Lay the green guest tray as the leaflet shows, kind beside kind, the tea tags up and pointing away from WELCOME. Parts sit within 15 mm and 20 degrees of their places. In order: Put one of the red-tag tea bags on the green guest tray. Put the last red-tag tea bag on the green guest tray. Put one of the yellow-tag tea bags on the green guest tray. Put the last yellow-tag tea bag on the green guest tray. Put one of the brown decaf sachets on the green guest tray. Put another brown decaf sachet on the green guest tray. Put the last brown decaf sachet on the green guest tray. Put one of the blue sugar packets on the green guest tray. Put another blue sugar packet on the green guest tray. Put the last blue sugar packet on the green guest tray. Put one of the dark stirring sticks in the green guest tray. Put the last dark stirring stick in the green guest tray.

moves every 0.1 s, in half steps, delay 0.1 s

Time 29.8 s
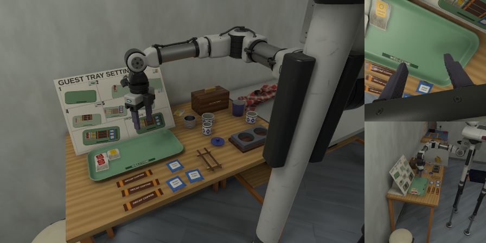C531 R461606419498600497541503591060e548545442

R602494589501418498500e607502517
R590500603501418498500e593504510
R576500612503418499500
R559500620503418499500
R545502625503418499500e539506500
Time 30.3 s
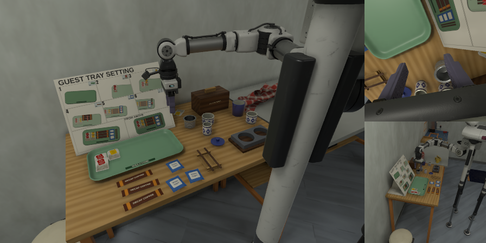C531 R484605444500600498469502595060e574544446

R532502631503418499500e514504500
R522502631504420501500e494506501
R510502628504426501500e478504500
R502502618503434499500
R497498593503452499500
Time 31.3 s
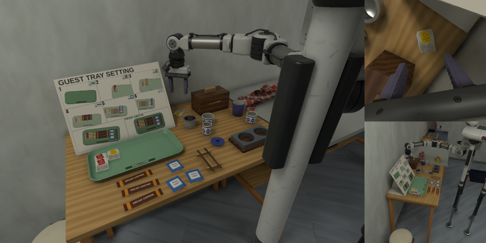C531 R489609488500600499407500536060e570549446

R500594500e499544497
R498590499e495546497
R500574500e495536497
R500556500
R500538500
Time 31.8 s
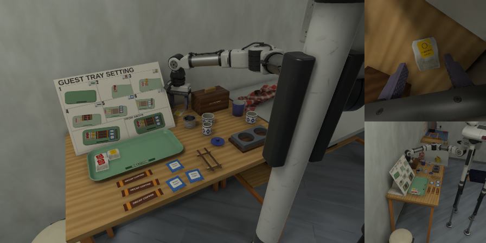C531 R489631488500600499407500536060e569559445

R500524500
R500510500
R500504500
hold
hold
R495504497502502501473
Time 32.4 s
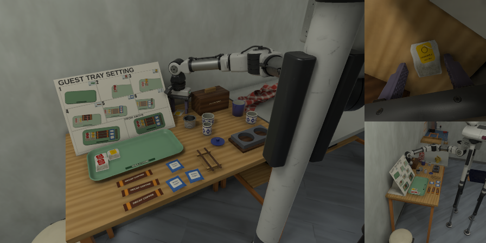C531 R489635488500600500407500536060e568562445

R493504493
R491504492500502500500
hold
hold
hold
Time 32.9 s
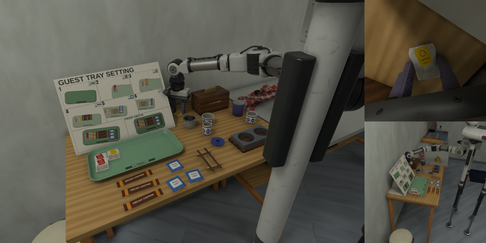C531 R488635487500600500407500537034e567562445

hold
R502502501
R503488499
R503474499
R502462501
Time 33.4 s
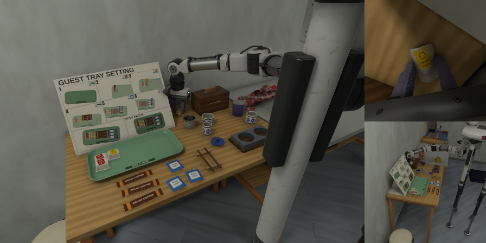C531 R488633487500600500407500538033e568562445

R500462500
R500476500
hold
R500500500
hold
R500496500
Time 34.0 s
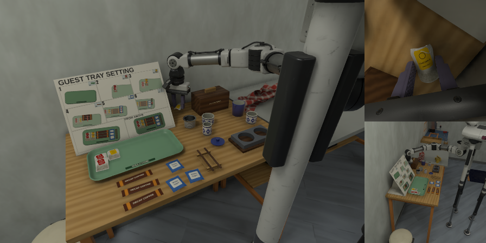C531 R488627487500600500407500538033e569559445

R500482500e502484501
R500462500e503474502
R500432500e506464502
R501410498e505454503
R502402494500504500500e506450502
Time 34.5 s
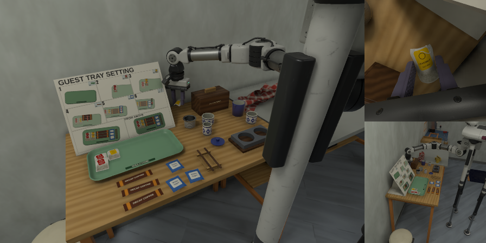C531 R488620487500600500407500538033e569554446

R503412478499510502500e513458502
R506438448497526501500e526468501
R510468415496540499500e539480500
R506490388496558499500e542492499
R500496372494570501500e537496499
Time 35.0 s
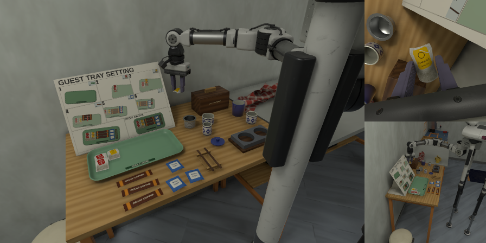C531 R490601477500600499415500553033e575545446

R490500365493576500500e523496499
R480500366493580500500e506492499
R467500368493580503500e483494500
R455502370493580503500e466496501
R438500378492580504500e447492500
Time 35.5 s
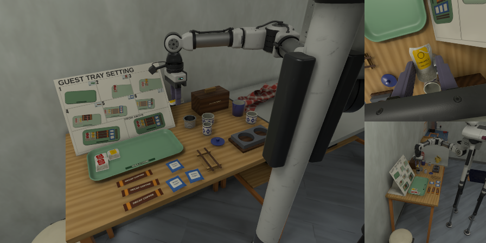C531 R487601444498600496465503594033e579543446

R424502385492580504500
R411500396494580505500
R403504405497580505500
R391518418497580505500e388498479
R384538428497580505500e382506470
